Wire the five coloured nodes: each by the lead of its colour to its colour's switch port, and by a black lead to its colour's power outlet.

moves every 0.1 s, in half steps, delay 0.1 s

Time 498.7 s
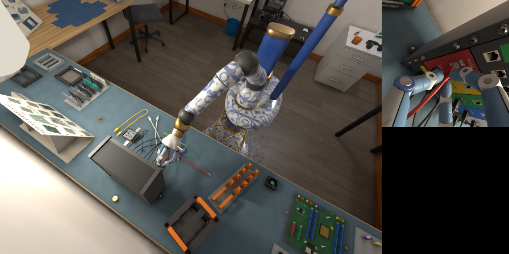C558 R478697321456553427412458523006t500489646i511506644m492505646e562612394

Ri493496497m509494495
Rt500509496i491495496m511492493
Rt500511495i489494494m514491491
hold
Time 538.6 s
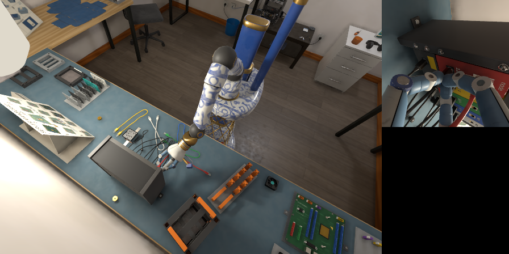C558 R478707319435554446434425505000t500490643i502501640m492503643e542613402

Rt500506498i497499499m510496495
Rt500506497i496498497m511497494
Rt500497503i507504506m495505503
Rt500500501i501501502m503500499
Rt500492503i511506505m493505503
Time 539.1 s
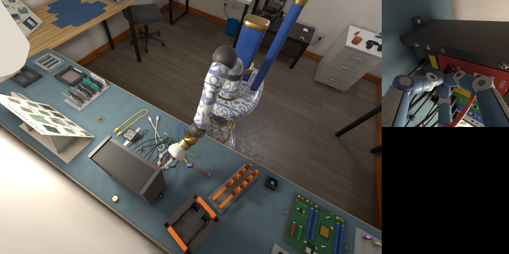C558 R478707319435554446434425505003t500490645i506504643m491505644e542613402

Rt500490502i510505503m493504502
hold
Rt500497500i504502501
hold
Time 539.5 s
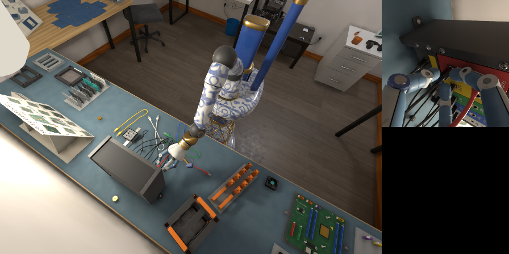C558 R478708319435554446434425505021t500480647i515509647m485509646e542613402

R498502503492496505500t500501500
R496504507488492509500t500503500i497499500m502499500
R496504507490494505500t500505500i495497500m504498500
Rt500506500
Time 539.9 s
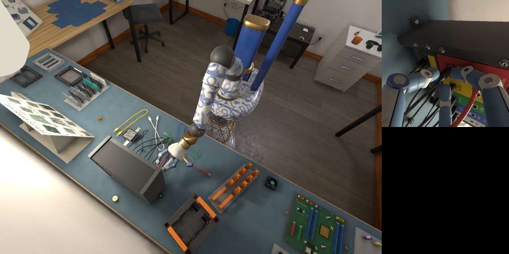C558 R478708320435549441436423507019t500483647i515508647m485509647e538614403

Rt500505500i495497500m504497500
R500498500t500505500i495497500m504497500
Rt500501500i495497500m504497500
Ri495497500m505498500
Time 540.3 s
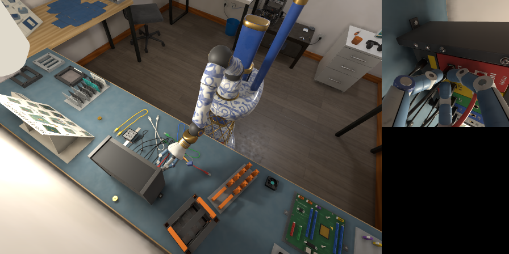C558 R478708320436548441436423507007t500488647i509505647m490506647e538614403

Ri495497499m501500499
Rm500500499
Rt500510495i488494492m512493493
Rt500508497i492496495m509495496
Rt500507497
Rt500506497
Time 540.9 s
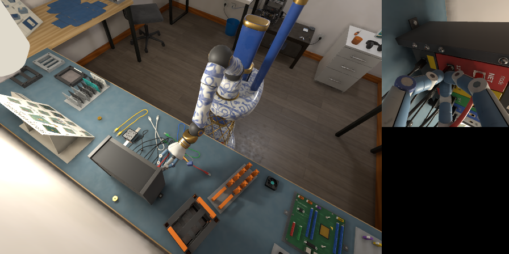C558 R478708320436548440436423507001t500489647i505503647m492505647e538614403

Rt500507496i492495495m509495495
Rt500508496i491495494m510494494
Rt500506497i493496496m507495496
R498500499
R497498498
R496496495
R495496490
R492496486m508496496
R492498483
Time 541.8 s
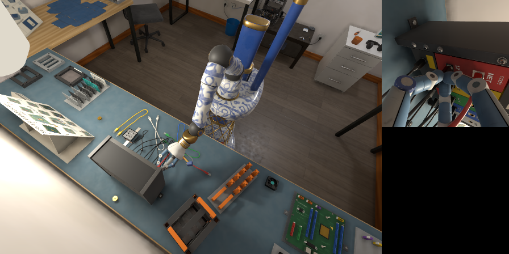C558 R478707320435548441436424507000t500489647i503501646m491504647e538614403

R488498481
R488498481
hold
hold
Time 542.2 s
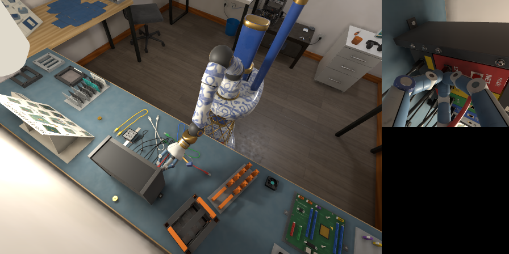C558 R477707319436549441436424507000t500488647i503501645m490502647e538614403

hold
R488500481
R486502480
R485502479
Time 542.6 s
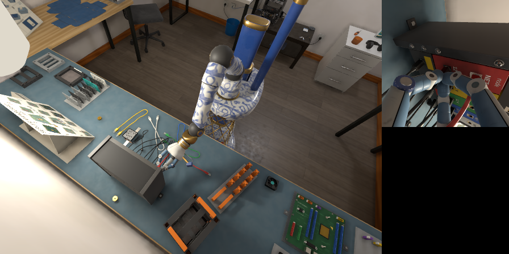C558 R477707319436549441436424507000t500488646i502501645m490503647e538615403

R485502482
R489504487
R493504493
R497504498
R499506502
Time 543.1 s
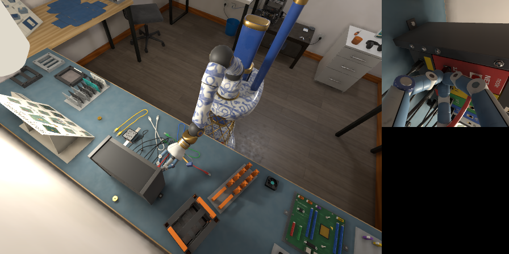C558 R477707319436549441436424507000t500489646i502501645m490503647e538614403

R501506506
R502504508
hold
R501502506
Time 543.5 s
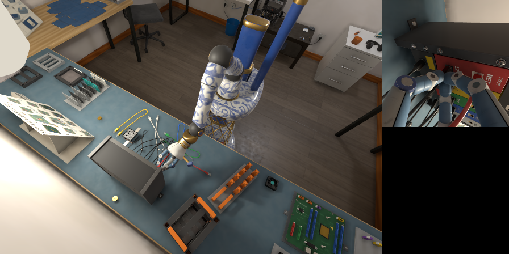C558 R478707320436548440436423507000t500490646i503502646m492505647e538614403

hold
hold
Ri494497496
Rt500502499i498499498m503498498
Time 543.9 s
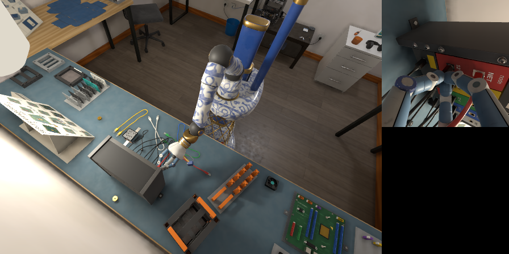C558 R478708320436548440436423507000t500490646i505502646m493505647e538614404

Rt500496500i505503499m497501499
Rt500493501i510506501m493504500
Rt500492501i510506501m493504500
hold
Rt500498500
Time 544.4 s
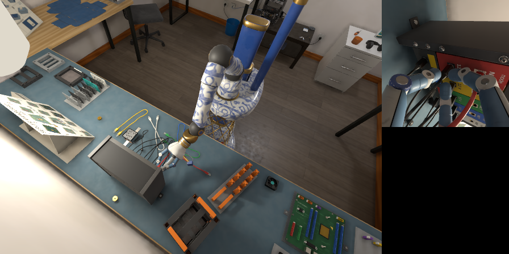C558 R478708320435548441436423507018t500482647i514508647m486508646e538614404

hold
R502496501t500499500i502501500m498501500
R510488511i501501500
R521480520
R524476522
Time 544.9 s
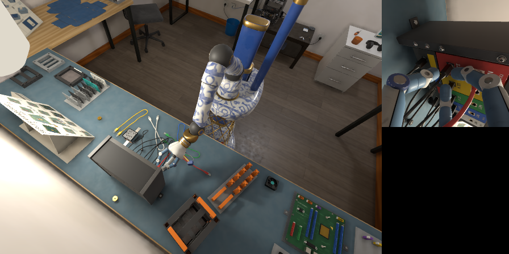C558 R479706322436548441436423507022t500481647i516509647m484510646e540611405

R519482519
R510490511
hold
hold
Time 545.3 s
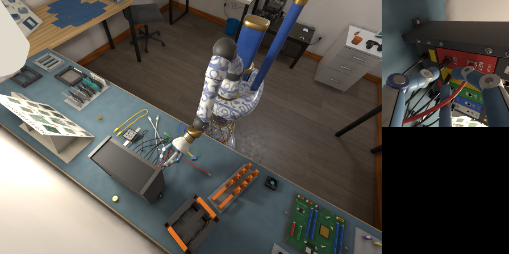C558 R483703325436548440436423507022t500481647i516509647m483510646e542609408

hold
R492504490503502499500t500501500m501499500
R485510482504502498500
R484514476507504497500
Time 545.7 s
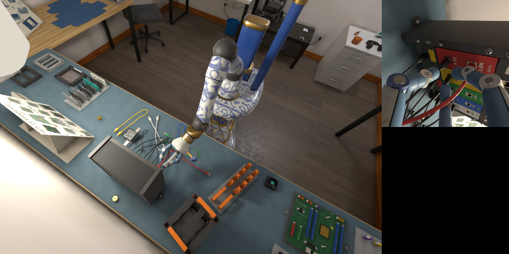C558 R482704324435549442436424507022t500481647i516509647m484509646e542609407

R485514479507504497500
R487510483504502498500
R488510485504502498500
R489508487504502498500
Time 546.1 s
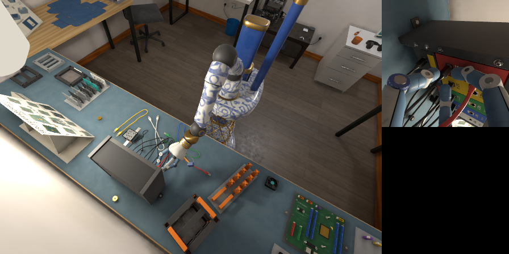C558 R478707319435553445434425505021t500482647i516509647m484509646e542613402

R493506489t500503500i497498500m502499500
R494502491501502498500t500504498i495497498m504498498
R493500493t500511495i487492493m512493494
R495500492t500516492i480489488m520489488
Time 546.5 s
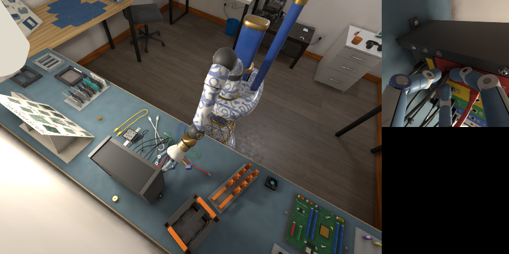C558 R477708317435554447433426505011t500486645i510506644m487507645e542615400

R498500492t500509496i490495495m512493494
R497500493t500507497i496498498
R497500493m509492495
Rt500510495i494497496m513490492
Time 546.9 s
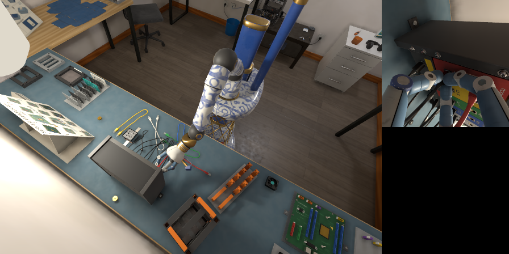C558 R476708317435554447433426505005t500488645i505503641m489508645e542615400

Rt500518489i485492488m522484483
Rt500522486i480489484m527482478
Rt500522486
Ri482490485
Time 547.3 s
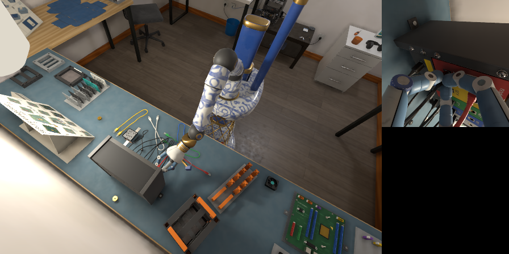C558 R476707317435554447434426506003t500488645i503501640m490507644e542615400

Rt500522486i483491486m526482478
Rm526481478
hold
R499502497
R500502500i484491488
R502500501
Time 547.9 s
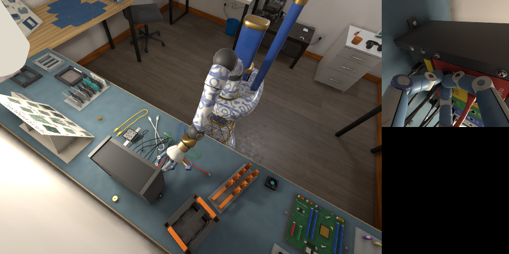C558 R477707317435554447434425505002t500488645i502501639m489507644e542615400

R505500503
R504500505t500521487i487493491m523481480
R503500507t500517491i491496495m519483485
R505500508t500519489i488494492m521481482
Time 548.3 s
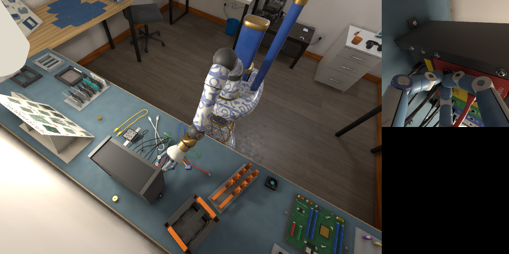C558 R477707317435554446434425506003t500488645i502501640m490507644e542614400

Rt499522486i485492489m524479478
Rt499523484i484491487m525478476
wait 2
R502502504t499523485
R500502500
R497502498i485492489
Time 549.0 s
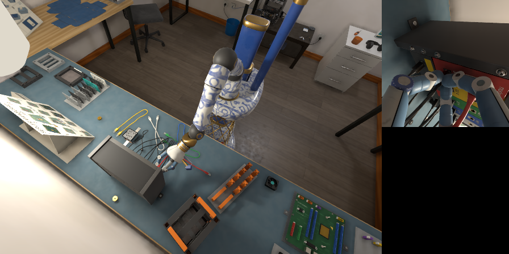C558 R477707317435554446434425506002t500488645i502501640m490507645e542615400

R496502495t500518489i488494492m520482483
Rt500506497i496498498m507493496
R497504498t500499500i501500500m500501500
Rt500499500i502501501m499501500
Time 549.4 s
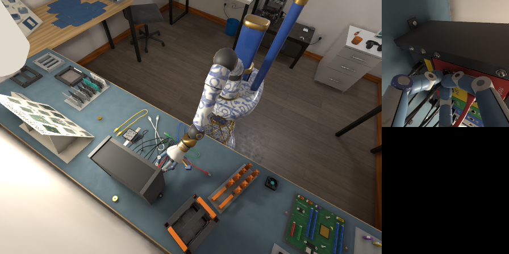C558 R477707317435554447434425505004t500487646i502501639m488507645e542615400

hold
hold
hold
hold
R502502508496498502500t500500499i502501500
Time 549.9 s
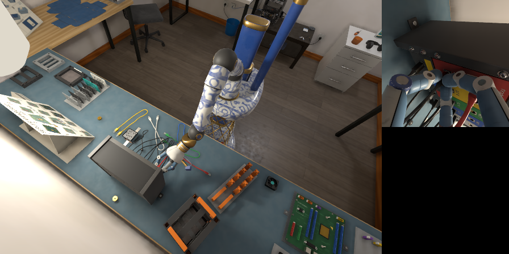C558 R476708317435554447433426505006t500486645i503502640m487509645e542615400

R505502515491494506500
R506500518490494505500i501501500m500499499
R506500513492494505500
R503500507t500498501i504503503m499500501
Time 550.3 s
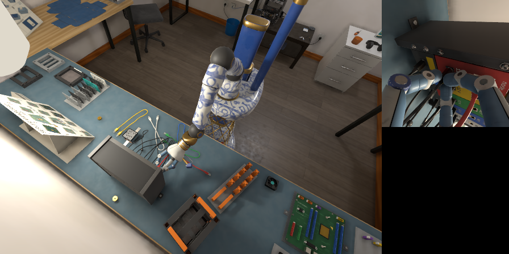C558 R477708319435549442436424507007t500486645i505503640m488508645e538614403

Rt500497502i507504505m498501502
Rt500497502i508505505m497501502
Rt500500501i505502504m500499501
Rt500504500i500500502m503497500
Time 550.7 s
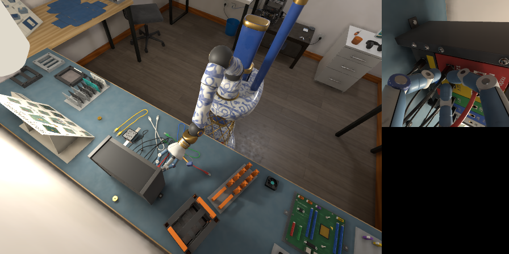C558 R478708320435548441436423507016t500483646i512507645m486509646e538614403

Rt500505500i498499501m504497500
Rt500505500i496498500m504497500
Rt500505500i496498500m504498500
Rt500499500i496498500m505498500
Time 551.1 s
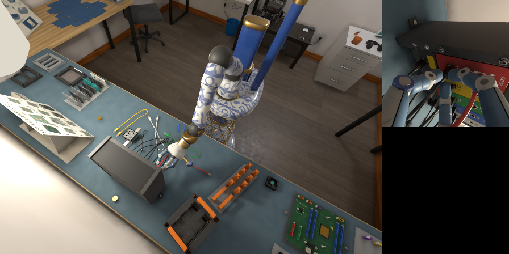C558 R478708320435548441436423507008t500488647i510506647m489506647e538614403

Ri496497500m505498500
Ri496497500m500500499
Ri495497500
Rt500507497i493496495m509495495
hold
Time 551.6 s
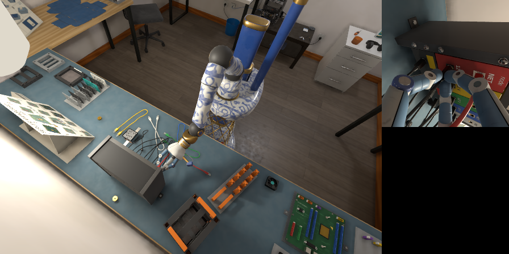C558 R478708320435548441436423507002t500488646i505503647m492505646e538614403

Ri494497495
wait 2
R498498496
R495496492
R495496490
R492496486497500501500
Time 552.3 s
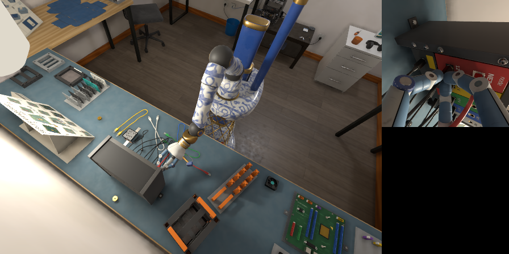C558 R477707320435548441436423507001t500488646i504502645m493504646e538614403

R490496482i496498498
R488498481
hold
R490500482
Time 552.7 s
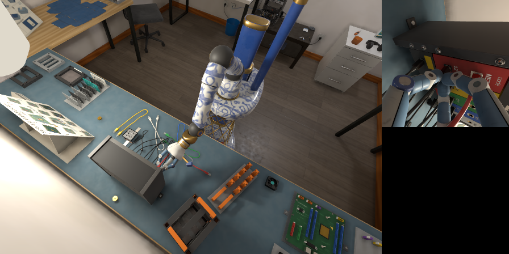C558 R477707319435548441436424507001t500487647i502501644m491502646e538615403

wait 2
R492502486
R495502492
R498504496
R498504499
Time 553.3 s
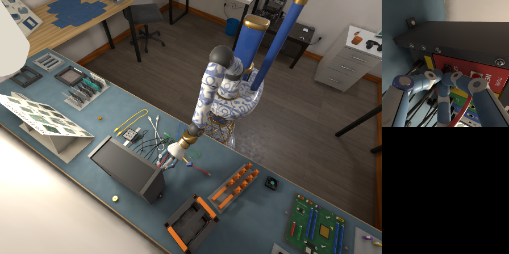C558 R477707319435548441436423508001t500487647i502501644m491503646e538614403

R498504499t500503498i501501499m506499497
Rt500498499i508504501m499503499
R499502497t500495500i512506502m494505500
Rt500495501m493505501
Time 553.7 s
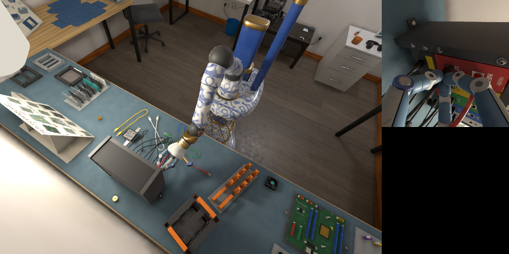C558 R477708319435548441436423508005t500487646i507504644m491505646e538615403

Rm493504501
Rm497502501
R501498503t500498500i502502500m498501500
R512488512i502501500
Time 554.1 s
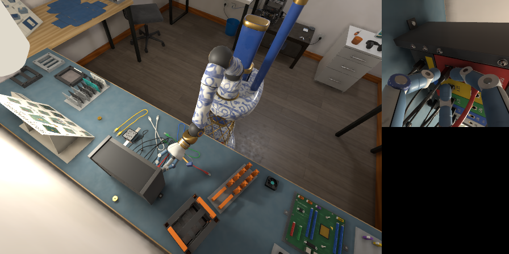C558 R477708319435548440436423508020t500483647i515508646m484509647e538615403

R522478521e511476521
R524476522e512476522
R516482519
hold
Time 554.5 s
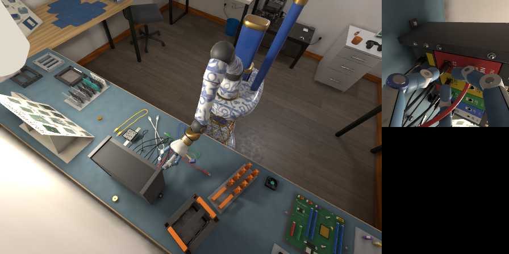C558 R481704322435547440436423508022t500481647i516509646m484510647e540611406

R503498502
R500500500
hold
R502496504t500498500i501501500m499501500
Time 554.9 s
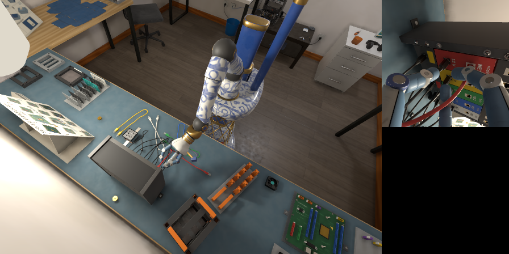C558 R482703324435547440436423508022t500481647i516509646m484510647e541609407

R518480516
R533462530t500499500
R541454537m499500500
R539456536
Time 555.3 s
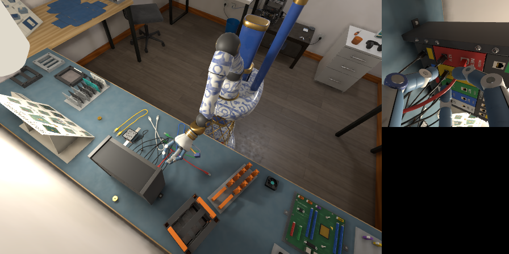C558 R488697329435547440436423508025t500479647i517510646m482511647e546603413

R534462533
R531466530
R525470525
R518476516
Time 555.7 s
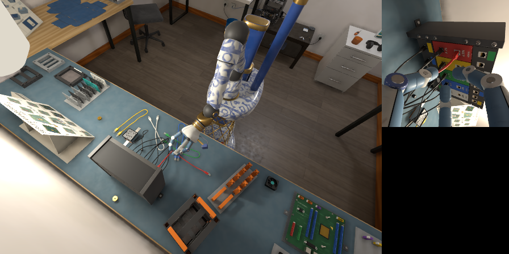C558 R495689335435547440436423508025t500479647i517510646m482510647e553597420

R509488508
R503496502
hold
hold
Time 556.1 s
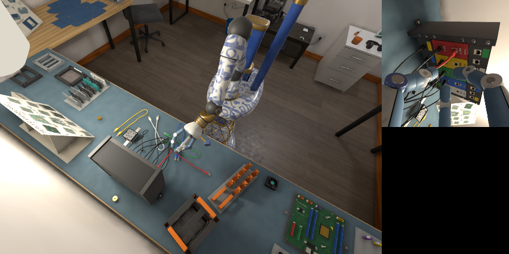C558 R496688336435547440436423508025t500479647i517510646m482510647e555596422

hold
hold
hold
hold
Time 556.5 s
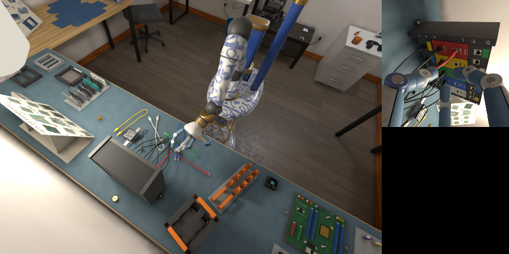C558 R496688336435547440436423508025t500479647i517510646m482510647e555596422

hold
hold
hold
hold
